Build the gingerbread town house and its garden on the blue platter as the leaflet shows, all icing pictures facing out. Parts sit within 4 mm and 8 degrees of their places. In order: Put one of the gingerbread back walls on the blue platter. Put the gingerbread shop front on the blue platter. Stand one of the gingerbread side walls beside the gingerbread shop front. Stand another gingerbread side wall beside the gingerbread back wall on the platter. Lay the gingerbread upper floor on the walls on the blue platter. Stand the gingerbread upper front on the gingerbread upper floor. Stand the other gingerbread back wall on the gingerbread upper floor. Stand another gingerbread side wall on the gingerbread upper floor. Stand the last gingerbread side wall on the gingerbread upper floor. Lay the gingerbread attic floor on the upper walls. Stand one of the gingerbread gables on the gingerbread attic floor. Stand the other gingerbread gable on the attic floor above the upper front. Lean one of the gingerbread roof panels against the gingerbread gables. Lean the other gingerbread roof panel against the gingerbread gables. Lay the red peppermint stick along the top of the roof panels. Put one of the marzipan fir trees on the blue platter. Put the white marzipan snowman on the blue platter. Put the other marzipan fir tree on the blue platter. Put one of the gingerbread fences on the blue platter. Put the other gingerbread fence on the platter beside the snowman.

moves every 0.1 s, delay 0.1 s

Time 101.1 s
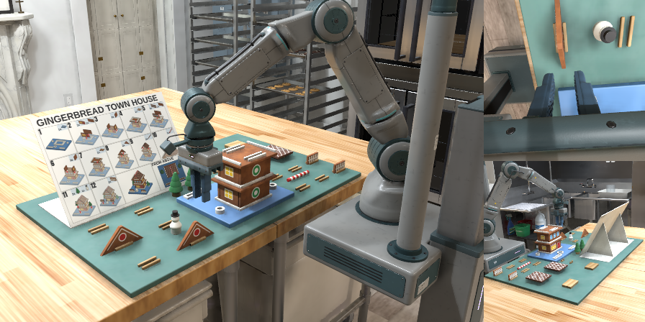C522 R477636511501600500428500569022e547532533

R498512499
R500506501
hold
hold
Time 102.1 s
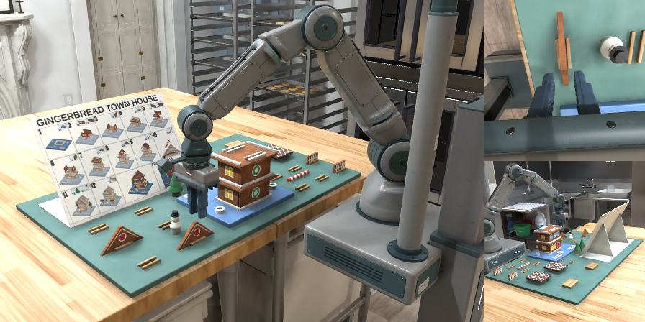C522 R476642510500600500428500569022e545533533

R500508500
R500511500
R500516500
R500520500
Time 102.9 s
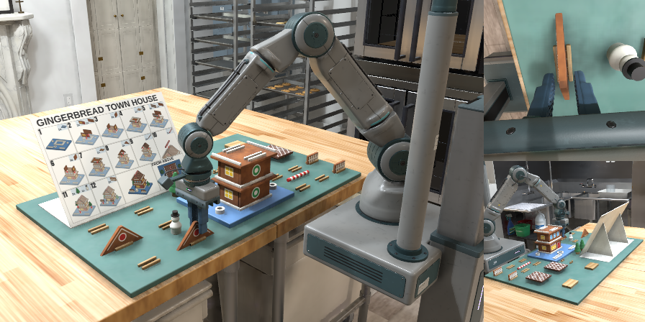C522 R476652510500600500428500569022e540537532

hold
hold
R500500500500500500486
hold
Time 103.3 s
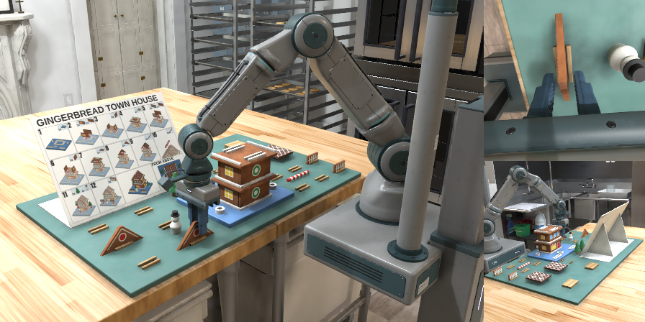C522 R476653510500600500428500569021e540537532

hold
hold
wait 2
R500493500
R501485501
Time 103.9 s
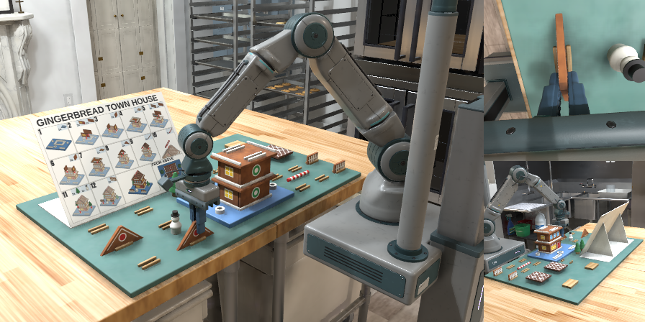C522 R476652510500600500428500569008e540537532

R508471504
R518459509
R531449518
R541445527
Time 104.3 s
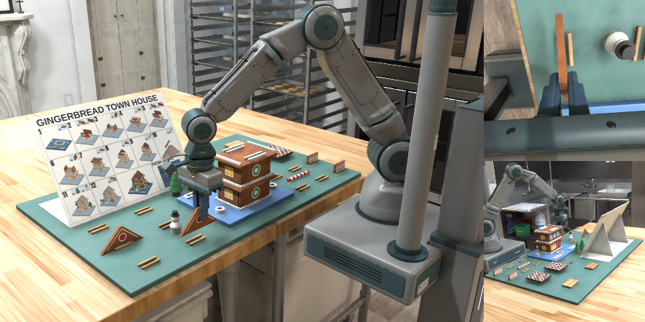C522 R483636514500600500428500569008e554528535

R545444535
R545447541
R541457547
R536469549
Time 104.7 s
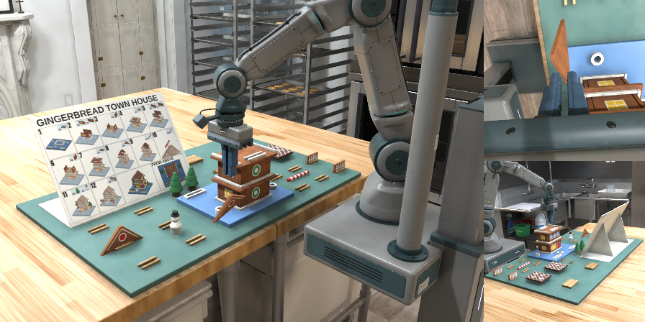C522 R500615528499600500428499569007e581518538

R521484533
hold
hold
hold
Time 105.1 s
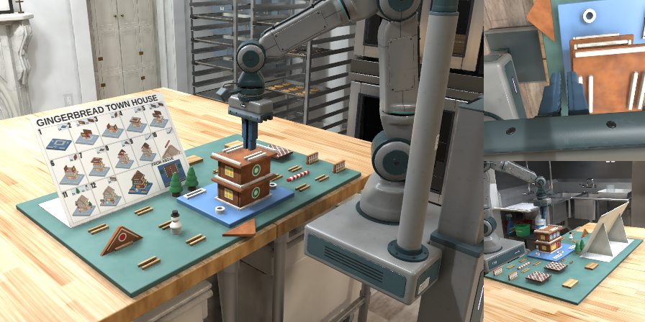C522 R507609539500600500428500569007e588517538

R501500501
R500500500501500501509
R500503498503501502500
R500506495506501504500
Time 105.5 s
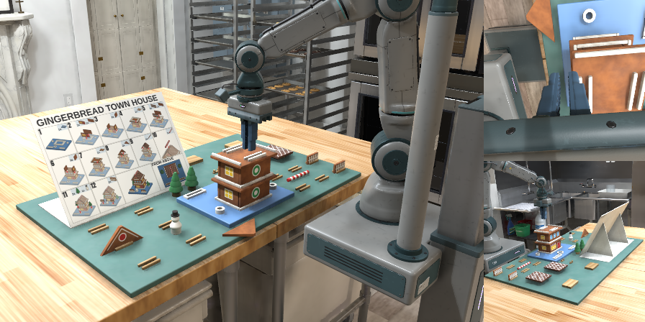C522 R507610539499600502428498570016e589517538

R501510492510502508500
R501515488515503511500
R502519486520504514500
R502522484523505516500
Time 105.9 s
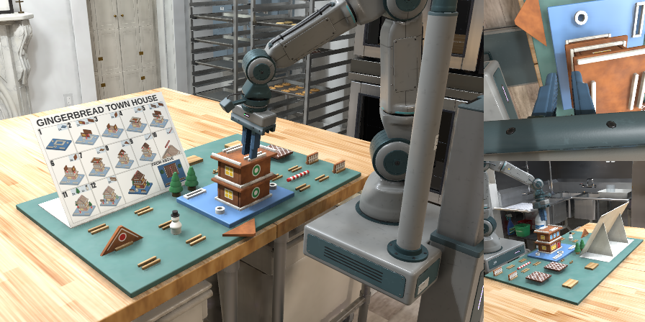C522 R507615535487597519432477570016e592516535

R502522482524505517500
R502521481524505518500
R502520481525506519500
R502520480525506519500
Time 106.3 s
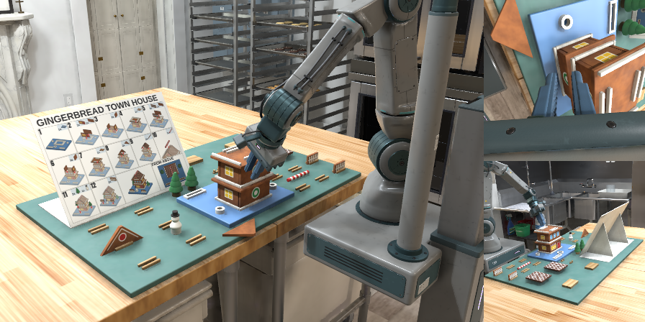C522 R509625528467578553448438559016e578519531

R502520479526506520500
R503519478526505520500
R504519478525505520500
R505519479524505519500
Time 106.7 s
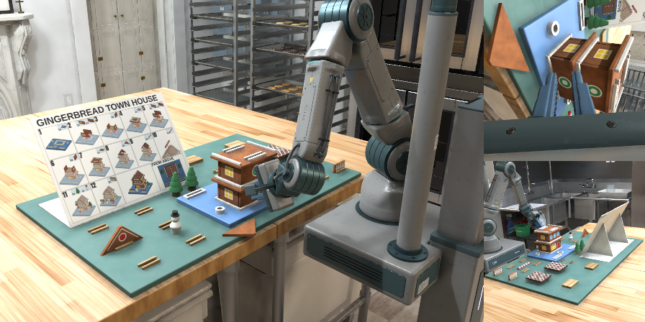C522 R510633518454541579474409532016e548535510

R505519482522505516500
R505520485518504512500e482551446
R504523490512503508500e496541454
R503525494507502505500e502533463
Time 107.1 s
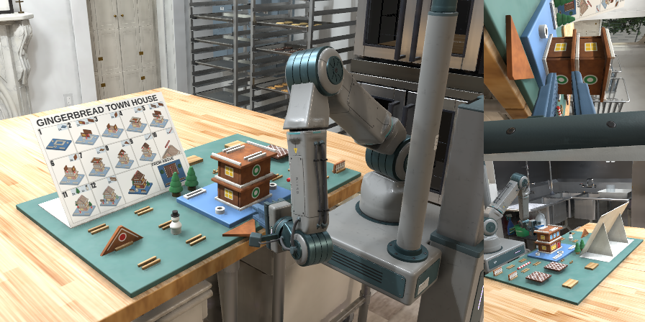C522 R512642511454506589497400505016e539557486

R501525498503501503500e503527472
R500524500e499522482
R500522500
R500519500
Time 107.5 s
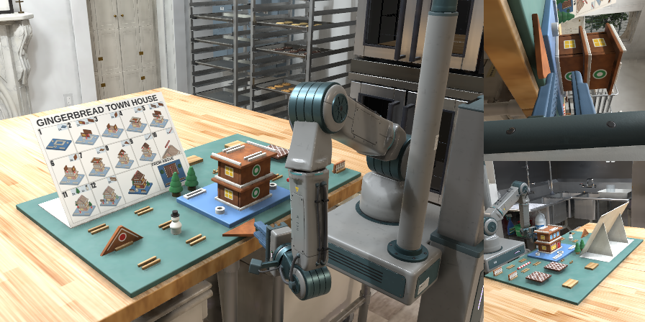C522 R512652510456500590501400500016e539568478

R500513500
R500506500
R500503501
hold
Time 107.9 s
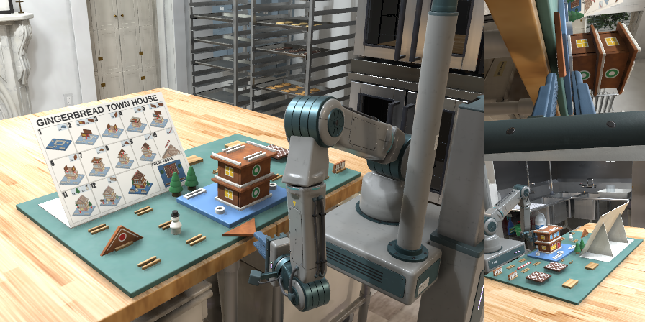C522 R512657510456500590500400500016e538571476

hold
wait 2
R498500504
R496500508
R495500511501499500500
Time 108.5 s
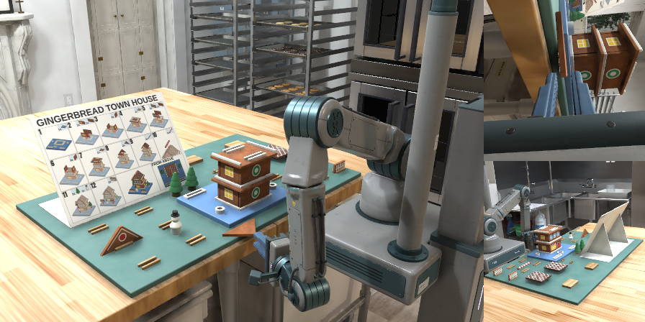C522 R511657511456500590500400500016e537571477

R495500511
R494500512500500500500
R494500513
R495500513
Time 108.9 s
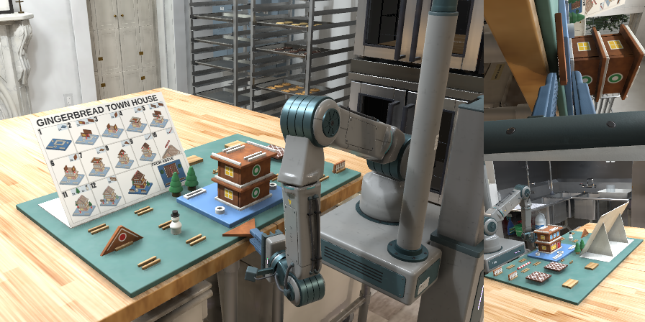C522 R509657516455500589500400500016e535571479

R495500510
hold
R499499502
R500499501500500500492
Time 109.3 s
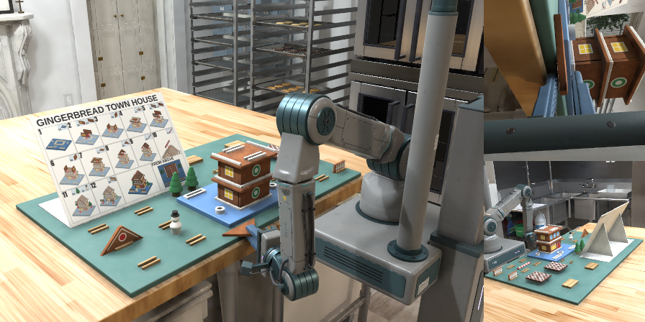C522 R507657519455500589500400500016e534571480

hold
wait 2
R501500500
hold
hold
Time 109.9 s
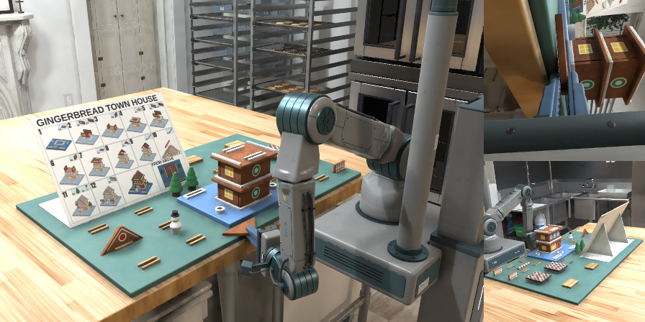C522 R507657519455500589500400500007e534571480

R500500500
hold
R500499500
R500496500
R499492500
R497486499499500499500
R493479497498500498500
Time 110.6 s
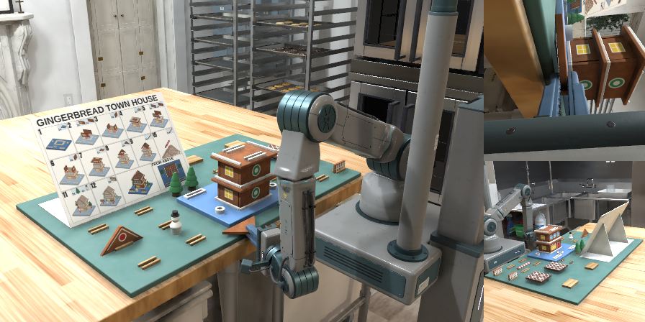C522 R507655519455500589500400500007e535567482

R485473495496500495500
R478469494492500492500
R473465494487500487500
R471460495483500482500
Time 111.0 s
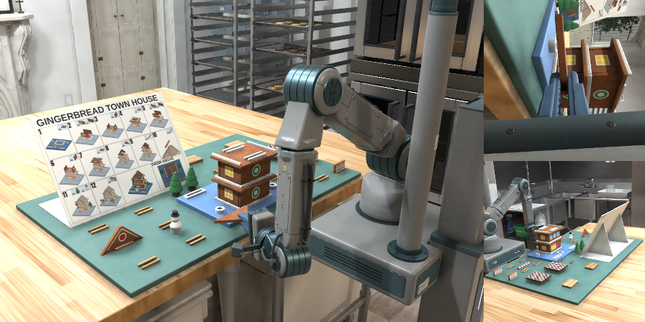C522 R499643517456513589490401509007e540550494

R473455500480500480500
R477452505479500479500
R484451512479500478500
R491451518478499477500
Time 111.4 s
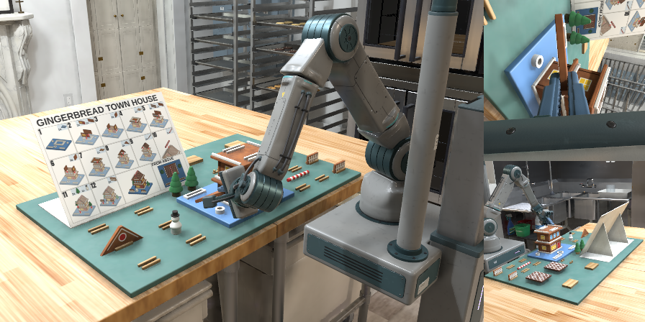C522 R489624517466550580462415537007e554530517

R500453524478499477500
R508456530479500478500
R517463536479500478500
R525471541479500478500
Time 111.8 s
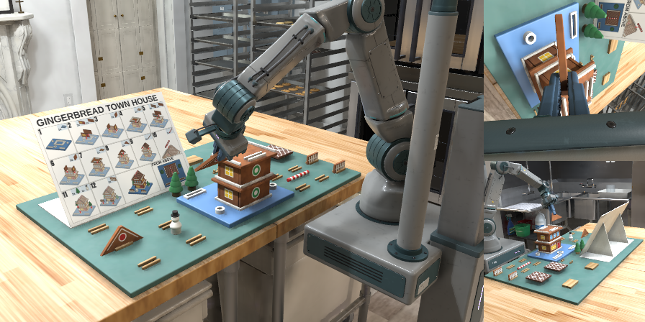C522 R490604529488581558438448559007e570521532

R532483543480499478500
R535494542481499480500
R533506536485500484500
R529514530489500488500
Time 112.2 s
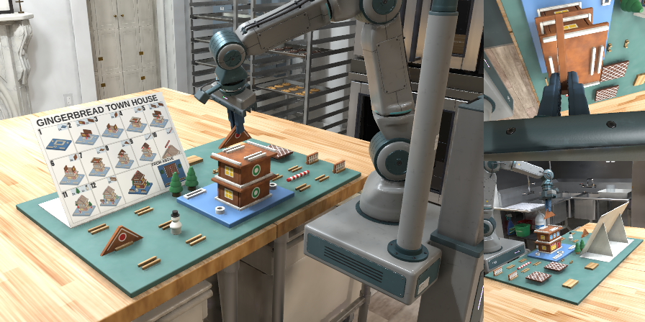C522 R503598547515594532428488568008e579518538

R521518521494500493500
R513519514498500497500
R507515507
R503509503
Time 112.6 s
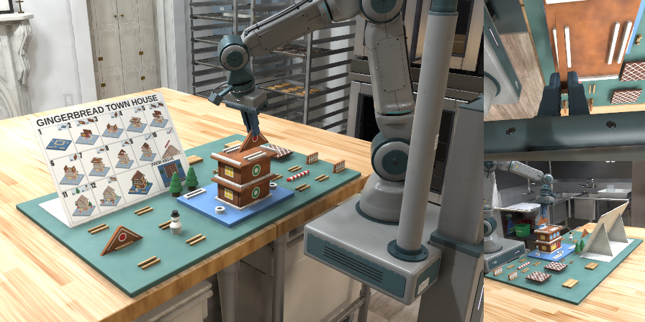C522 R511606555523594525427500569007e579518540

R501504501
R500502500
hold
hold
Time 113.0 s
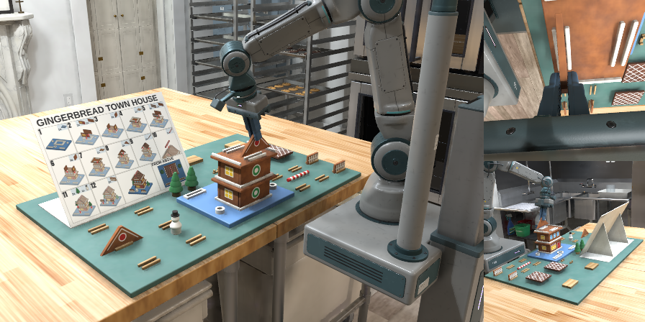C522 R512608555523594525427500569007e579518540

hold
R500502500500501499500
R500505499
R499506499
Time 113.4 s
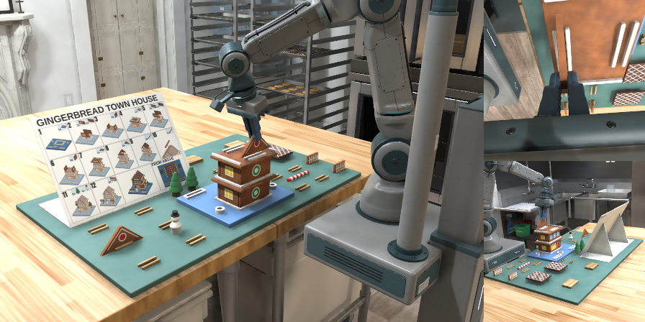C522 R511609555524594525428500569007e578518540

R500505500
R500506500
R500507500
R500505500
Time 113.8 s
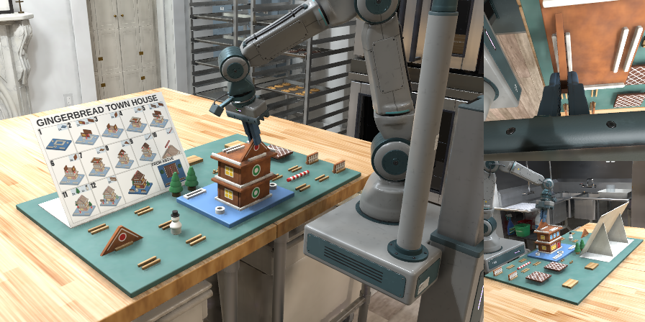C522 R511611555524594525428500569007e577519540

hold
hold
R501500500500500500510
hold
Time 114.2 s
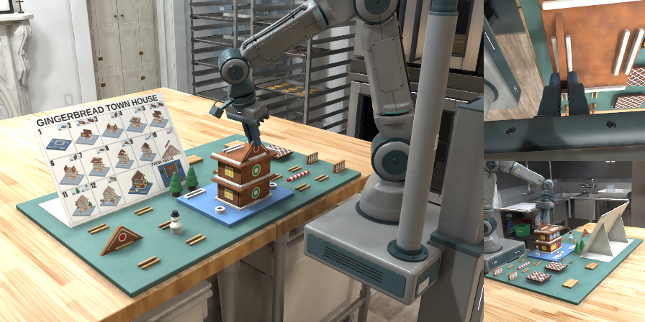C522 R511612555524594525428500569009e577519540

hold
hold
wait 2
R500495501
R499487500
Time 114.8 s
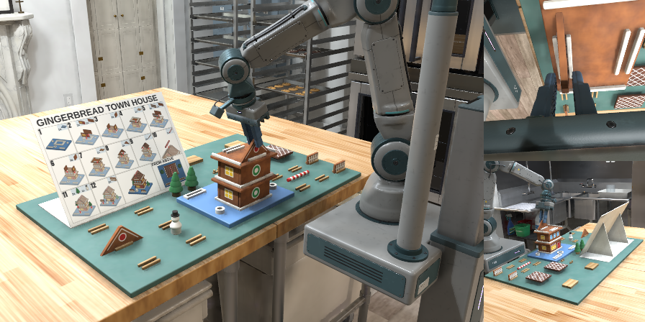C522 R512611555524594525428500569017e577519540

R498477499
R495471497499500501500
R487478492498500501500
R478490486498500502500
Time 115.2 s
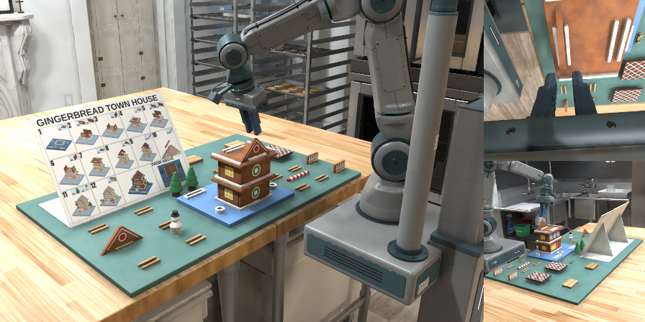C522 R509601553523595523428500569017e579518540

R465506479497500503500
R457518473496500503504
R453524470496500504500
R452526469496500505500
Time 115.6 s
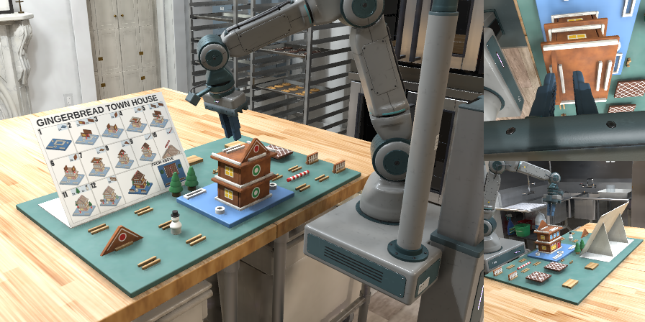C522 R492607542519596519428501569021e564523541

R452525469496500505500
R451525469495500505500
R451526469495500505500
R451526469495500505500
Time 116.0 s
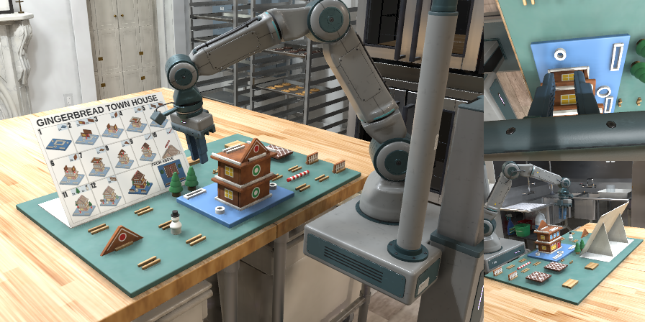C522 R469619527512599511428501570021e546533540

R451526469496499505500
R451526469496500505500
R451526469495500506500
R452525469495500506500
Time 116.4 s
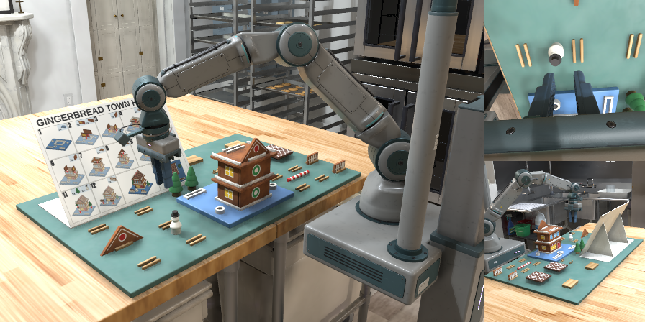C522 R450628515506600506428500569021e528547535

R456522472496500505500
R462520476496500504500
R472518483
R483516490498500502500
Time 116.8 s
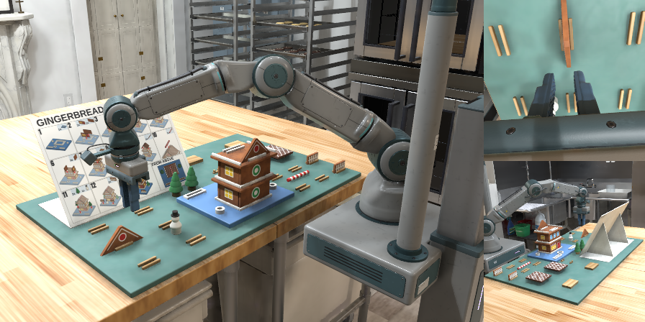C522 R434637505502600501428501569021e517564530

R492512495
R498508499
R500505500
R500503500
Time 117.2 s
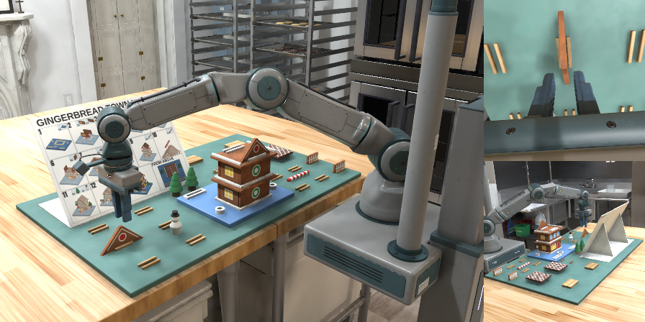C522 R432641504501600500428501569021e515567529

R500501500
hold
hold
R500502500500500501500
R500504500
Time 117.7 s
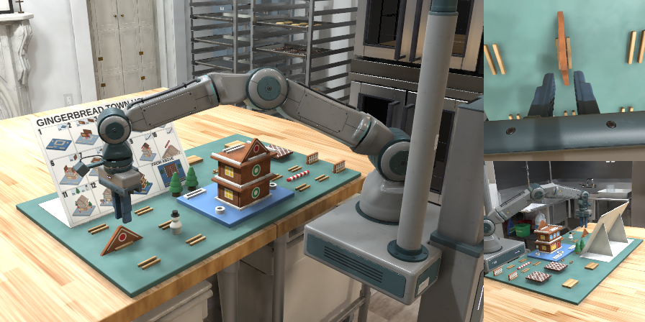C522 R432642504500600500428500569021e515567529

R500507501
R500510501
R500516500
R500520500
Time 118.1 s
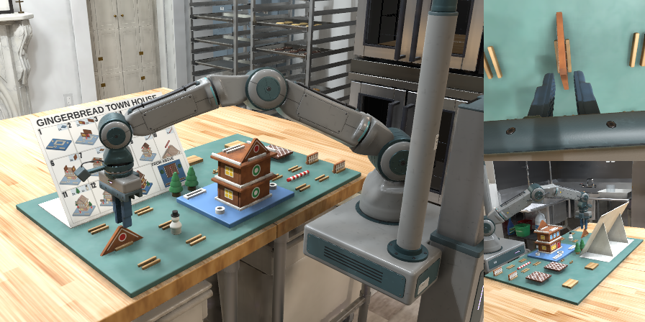C522 R432647504500600500428500569021e514568529

R500518500
R500512500
R501506500
hold
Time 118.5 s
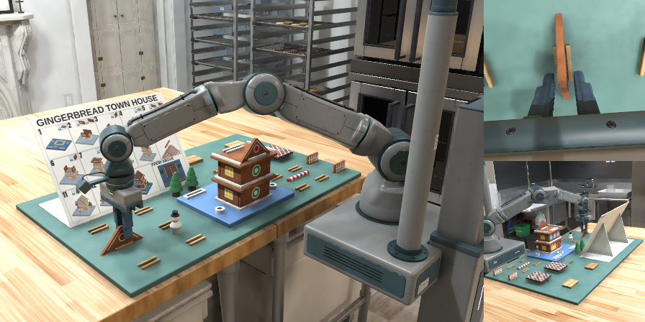C522 R432652504500600500428500569021e513570529

hold
hold
R500500500500500500487
hold
hold
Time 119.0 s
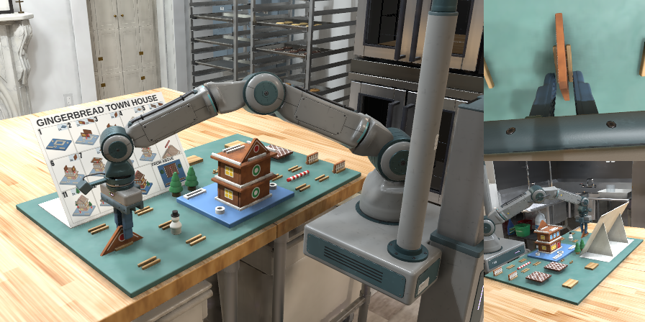C522 R432652504500600500428500569008e513570529

hold
hold
hold
R500493500
R501486501
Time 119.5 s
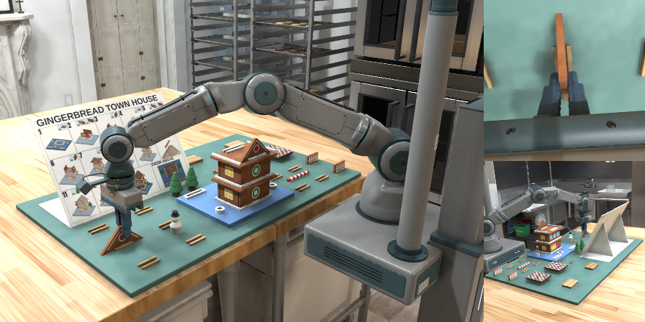C522 R432652504500600500428500569008e514570529

R504474504500505500500
R509467509500513500500
R517467517500524500500
R523472524500533500500
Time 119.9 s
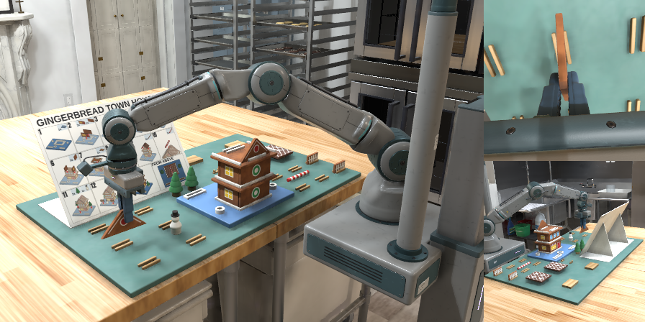C522 R436639508499600500443500582008e519560531

R528477528500539500500
R530479530500542499500
R531480531500544499500
R531480531500544500500
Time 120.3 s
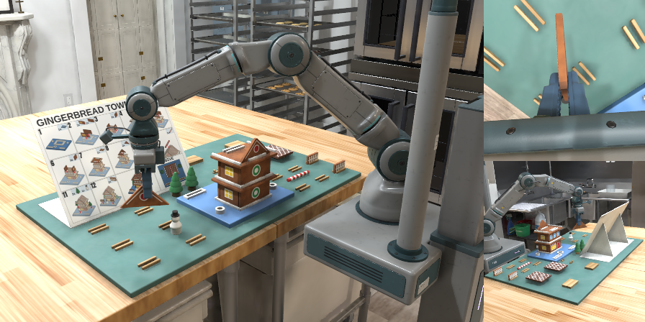C522 R448630520500600500501500600008e531545535

R531480531500544500500
R531480531500544499500
R531481531500544499500
R531481531500544499500
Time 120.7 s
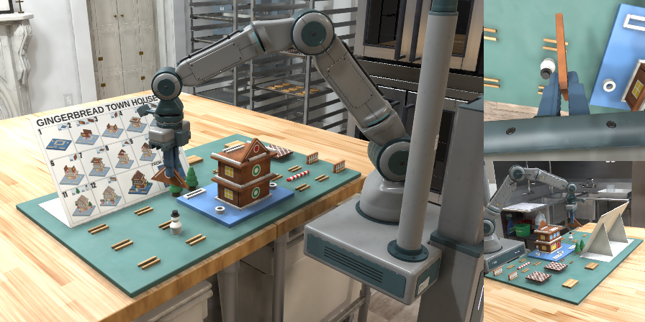C522 R462622534500600500562500578008e545533536

R531480530500544500500
R530480530500544500500
R530480530500544499500
R531481531500544499500
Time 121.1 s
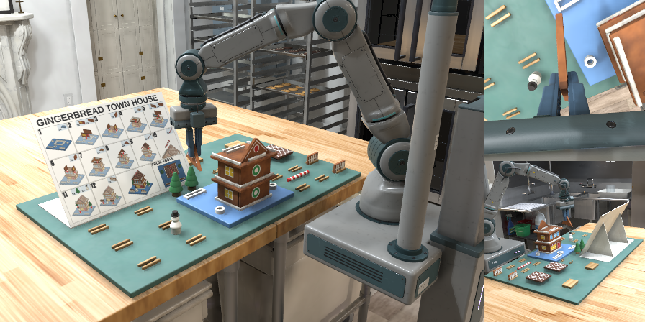C522 R475613547500600500597500523008e557526537

R531481531500544499500
R531481531500543500500
R529485530500542500500
R527491527500539499500
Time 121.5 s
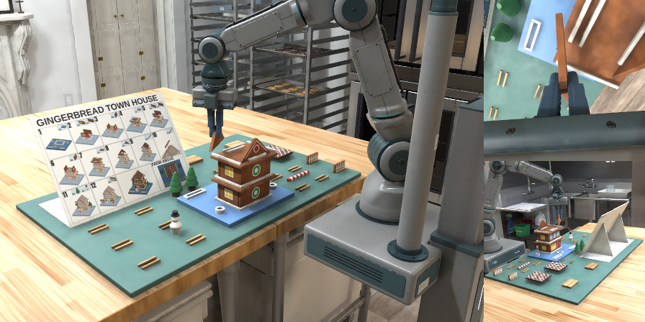C522 R488606560500600500592500460008e569521539

R522502521500531499500
R515511514500521499500
R508513508500511500500
R502510503501504500500
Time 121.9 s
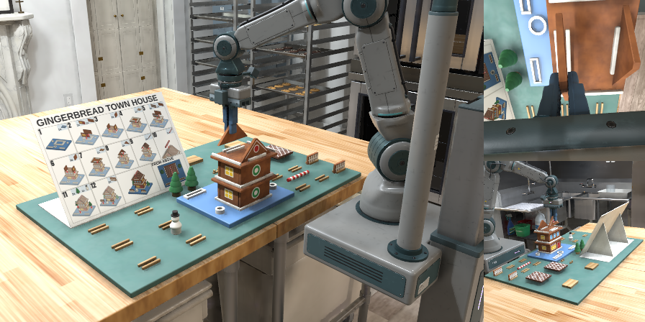C522 R495609567500600499573499432008e572520540

R500505501
R500502500
R500501500
hold
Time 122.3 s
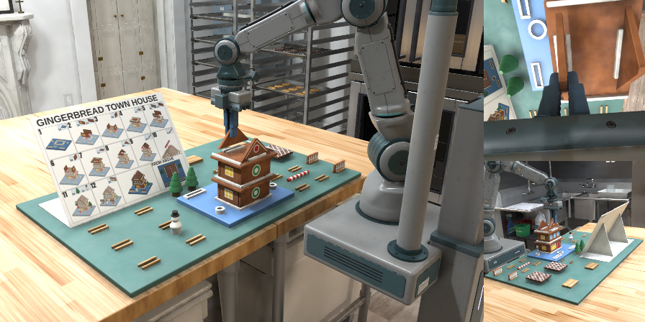C522 R495610567500600500572500431008e572520540

hold
R500503500
R501506500
R501507500
R500506500
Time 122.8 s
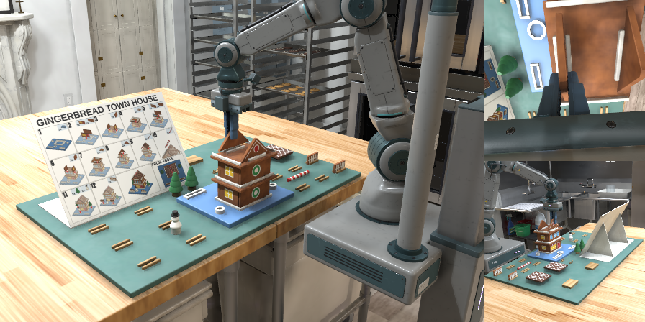C522 R495612567500600500572500431008e571520540

R500506500
R500507500
R500505500
hold
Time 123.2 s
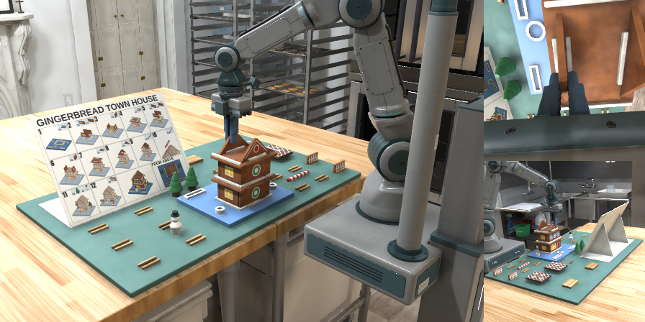C522 R495615567500600500572500431008e570521540

hold
R500501500500501500510
hold
hold
hold
